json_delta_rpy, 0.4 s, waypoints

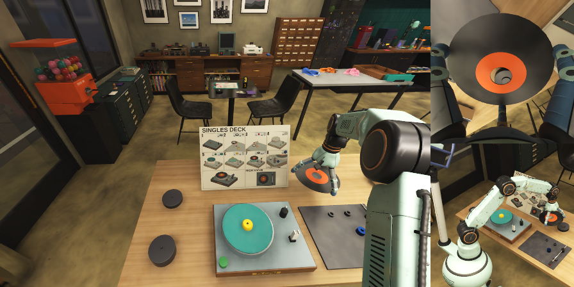R 529 -255 124, 0 0 -100, 99 17 0, 142, tips 0 -95 139, 80 46 140, -80 46 140. Base. Camera 59 205 681, 79 -5 -61, -6 -100 0

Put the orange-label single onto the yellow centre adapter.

{"arm": {"position": {"x": -81.7, "y": 85.5, "z": 5.3}, "rotation": {"roll": 0.3, "pitch": 0.5, "yaw": 0.0}, "thumb": {"thumb_x": 0.0, "thumb_y": 5.5, "thumb_z": 2.8}, "index": {"index_x": -7.5, "index_y": -4.2, "index_z": 3.5}, "middle": {"middle_x": 7.5, "middle_y": -4.0, "middle_z": 3.4}}}
